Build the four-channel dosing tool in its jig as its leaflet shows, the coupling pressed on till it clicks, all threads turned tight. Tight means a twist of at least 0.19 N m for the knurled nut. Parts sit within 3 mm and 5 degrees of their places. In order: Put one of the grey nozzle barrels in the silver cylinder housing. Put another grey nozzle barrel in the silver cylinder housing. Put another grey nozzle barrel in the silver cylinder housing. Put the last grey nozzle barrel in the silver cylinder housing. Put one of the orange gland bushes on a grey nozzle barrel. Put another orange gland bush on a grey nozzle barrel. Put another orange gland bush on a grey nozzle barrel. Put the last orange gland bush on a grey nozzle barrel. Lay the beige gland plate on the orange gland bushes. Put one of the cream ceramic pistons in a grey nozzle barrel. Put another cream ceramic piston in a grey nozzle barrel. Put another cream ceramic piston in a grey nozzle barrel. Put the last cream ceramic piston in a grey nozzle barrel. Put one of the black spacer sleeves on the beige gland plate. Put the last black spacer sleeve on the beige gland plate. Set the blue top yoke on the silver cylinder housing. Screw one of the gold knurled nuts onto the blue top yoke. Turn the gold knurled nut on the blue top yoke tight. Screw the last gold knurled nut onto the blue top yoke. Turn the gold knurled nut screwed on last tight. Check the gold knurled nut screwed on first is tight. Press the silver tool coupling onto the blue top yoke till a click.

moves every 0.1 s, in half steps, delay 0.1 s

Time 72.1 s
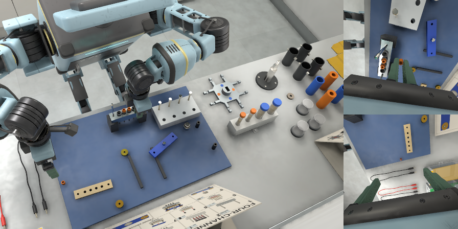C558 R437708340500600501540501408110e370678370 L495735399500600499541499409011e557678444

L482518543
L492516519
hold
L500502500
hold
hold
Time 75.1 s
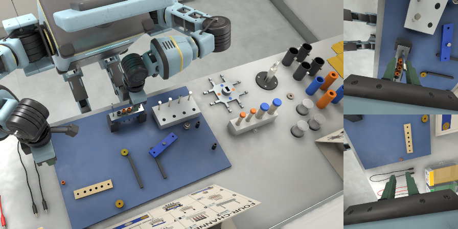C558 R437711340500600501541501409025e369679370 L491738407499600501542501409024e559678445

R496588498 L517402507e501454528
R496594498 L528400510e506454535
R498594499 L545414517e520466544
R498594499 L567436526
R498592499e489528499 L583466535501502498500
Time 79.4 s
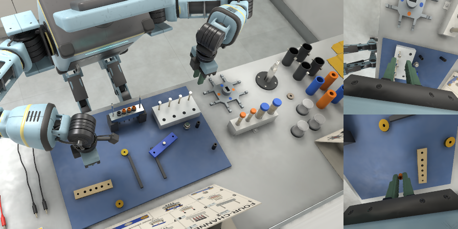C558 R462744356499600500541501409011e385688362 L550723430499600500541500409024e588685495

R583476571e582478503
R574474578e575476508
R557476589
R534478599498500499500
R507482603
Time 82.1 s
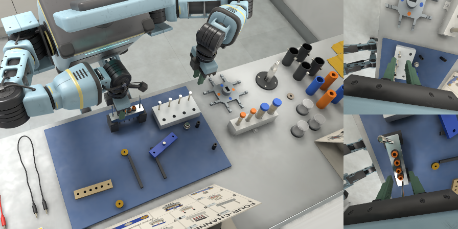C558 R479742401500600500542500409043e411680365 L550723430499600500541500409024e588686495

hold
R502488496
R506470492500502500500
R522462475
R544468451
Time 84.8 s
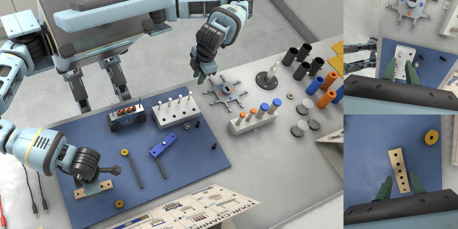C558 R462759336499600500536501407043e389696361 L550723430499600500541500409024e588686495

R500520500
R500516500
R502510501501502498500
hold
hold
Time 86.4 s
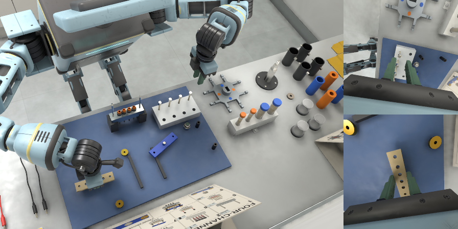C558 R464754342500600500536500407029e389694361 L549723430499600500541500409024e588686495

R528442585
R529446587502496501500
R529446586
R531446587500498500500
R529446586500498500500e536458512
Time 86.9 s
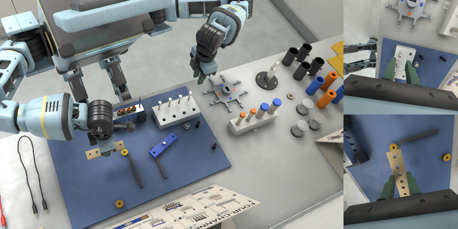C558 R472738365500600500538500407029e395684362 L549723430499600500541500409024e588686495

R529446586e541452517
R529446586502498501500
R530448588500496500500
R530452588
R530458588500498500500
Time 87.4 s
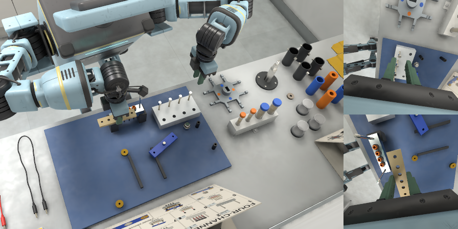C558 R480724388499600499540500408029e406673367 L550723430499600500541500409024e588686495

R525478572
R516508547503498499500e528492510
R507520522e513498505
R502512505e504502500
R500502500500500500500
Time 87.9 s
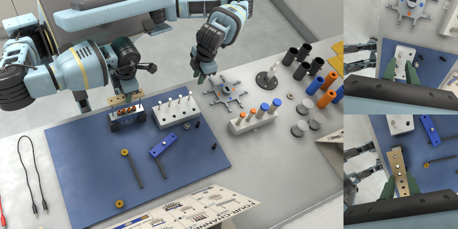C558 R486721404499600500541500409029e416668371 L550723430499600500541500409024e588686495

R500500500
hold
R500502500
R500508500
R500512500
R500512500
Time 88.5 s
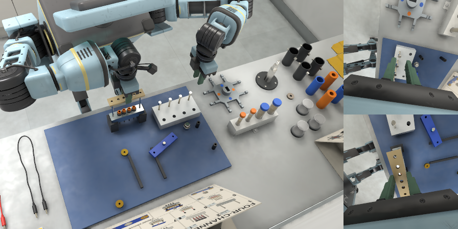C558 R486722404500600500541500409029e416669371 L550723430499600500541500409024e588686495

R500512500503502504500
R503512499506502510500
R503516499506500510500
R501520498503500506500
R500518500
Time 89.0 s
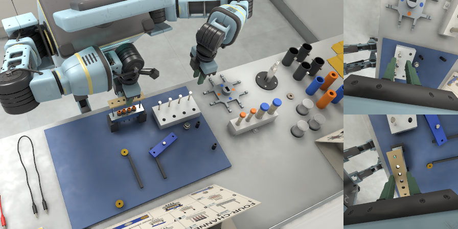C558 R486725404494600503540505409029e418671370 L550723430499600500541500409024e588686495

R500510500
hold
hold
R500512500496500491500
R500526500492498485500
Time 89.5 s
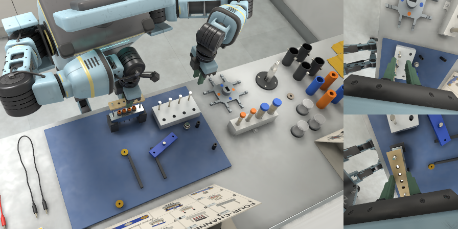C558 R486728404493600504540506409029e419672370 L550723430499600500541500409024e588686495

R497532501
R498532499499500497500e497508496
R500534500
R500530500
R500522500
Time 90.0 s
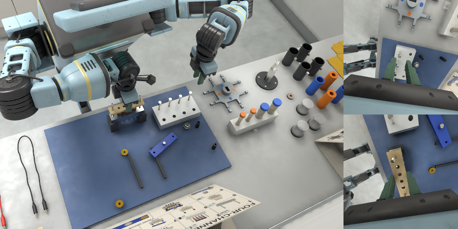C558 R486736404500600500541500409029e417675368 L550723430499600500541500409024e588686495

R500514500
hold
hold
R500504500500500500513
hold
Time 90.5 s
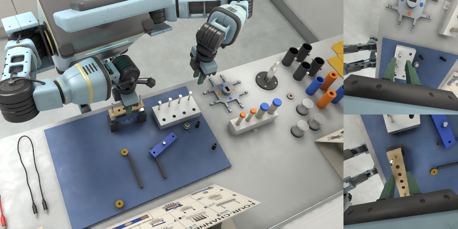C558 R486739404500600500541500409029e417676367 L550723430499600500541500409024e588686495

hold
hold
R496496498 L498500499
R486482493 L483506493
R470470484 L464512483
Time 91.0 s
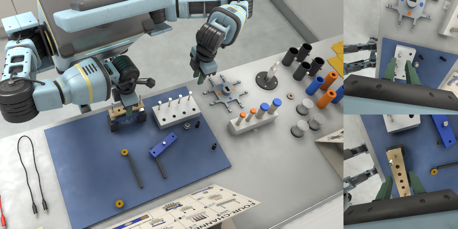C558 R485739404500600500541500409042e417677367 L549723430499600500541500409024e588686495

R442466472 L440518473
R418470459e404492490 L422524463e481486433
R404478450e387500492 L413528459e475484423
R403482444e384512497 L412530461e470488421
R407486440e389520505 L416534462
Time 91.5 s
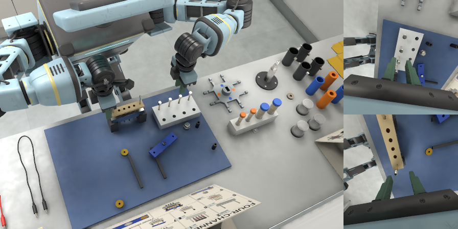C558 R466731394501600500541500409042e397675365 L531729422499600500541501409024e584683480

R416486433e395524510 L422536463
R424486421499500502500e409526513 L443534475497500501500
R433486413e422526515 L469532486
R446486406e442520515 L489520494
R455486402 L498508499
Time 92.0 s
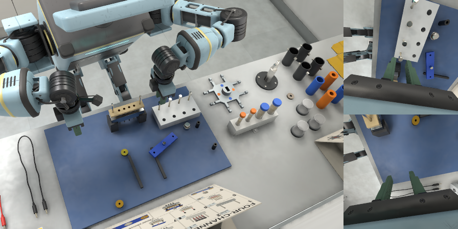C558 R445727373500600500541500409042e370682368 L516738416499600500541500409024e577683463

R459484397499500502500
R464486402
R471490422
R481494445
R493496471
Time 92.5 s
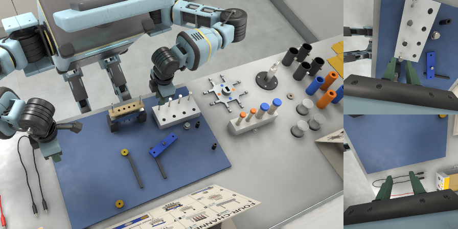C558 R435724350500600501541501409042e363686370 L516739415499600499541500409024e577683463

R498498490
hold
hold
hold
L500512500
L500524500502500501500
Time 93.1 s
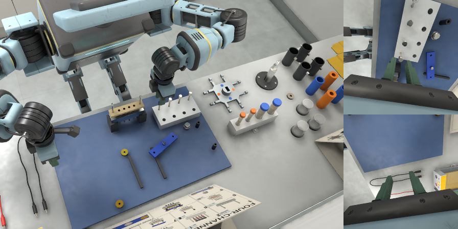C558 R435724347499600500541500409042e363686370 L516739416499600499541500409024e577683463

L500530500
L500526500
L500516500
hold
hold
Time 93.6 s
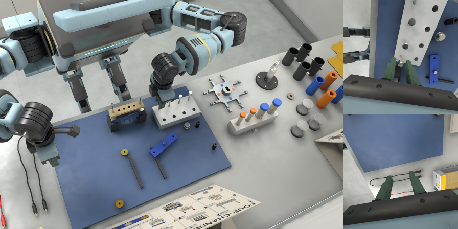C558 R435724347499600500541500409042e363686370 L516745416499600500541501409024e577687462

hold
L500500500500498500484
hold
L500500500500500500500
hold
L500488500
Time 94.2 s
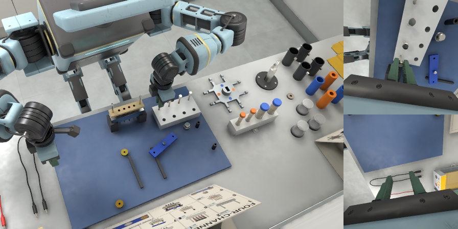C558 R435724347499600500541500409042e363686370 L516745416499600500541501409012e577687462

L500468500
L500446500
L500430500
L490418493
L478410482e471448487
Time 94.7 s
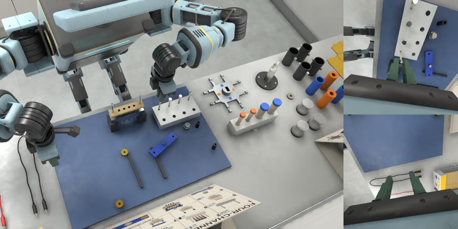C558 R435724347499600500541500409042e363686370 L516732415499600500541501409012e576682463

L460420465
L437444449
L419468444
L407478453
L400484470e424476446
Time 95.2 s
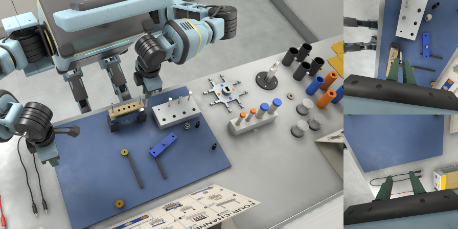C558 R435724347499600500541500409042e363686370 L500716404499600501541501409012e563672452

L397488484497500501500e426476456
R500500500 L414498495e438482467
L445514498e460496477
L473518499e484506487
L491512500
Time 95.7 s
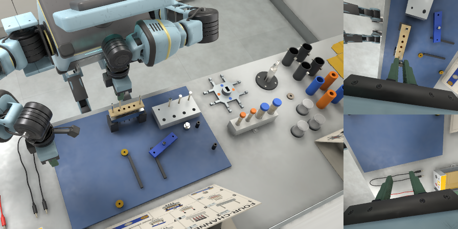C558 R435724347499600500541500409042e363686370 L479716401499600500541500409012e545667441

hold
L500500500
hold
L500502500
L500508500
L500514500
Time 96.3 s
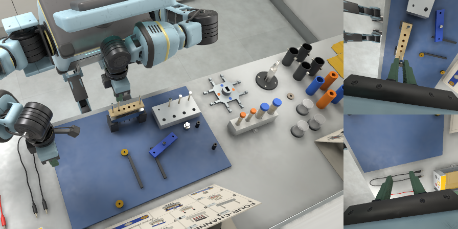C558 R435724347499600500541500409042e363686370 L478717401499600500542500409012e545668441

L500516500
L500516500
L500518500
L500514500
hold
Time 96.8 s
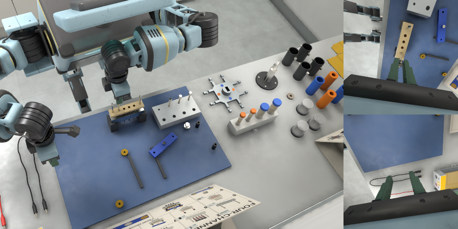C558 R435724347499600500541500409042e363686370 L478722401499600500541500409012e545670440

hold
hold
L500524500
L500548500501500498500
L500560500
L501554498
